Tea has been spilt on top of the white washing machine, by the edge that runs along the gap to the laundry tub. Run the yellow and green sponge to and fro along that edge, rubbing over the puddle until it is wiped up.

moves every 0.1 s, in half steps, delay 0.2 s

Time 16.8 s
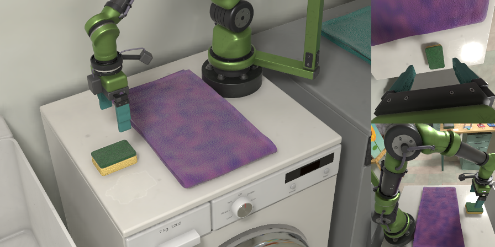C537 R448710542500600500550500413094e491618597

hold
hold
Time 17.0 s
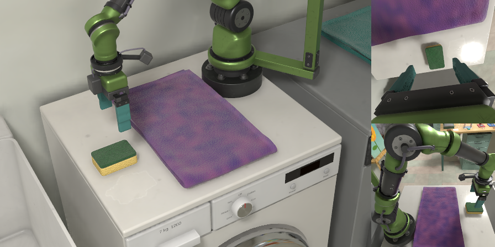C537 R448710542500600500550500413094e491618597

hold
hold
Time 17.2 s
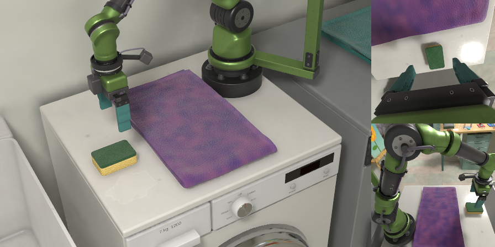C537 R448710542500600500550500413094e491618597

done
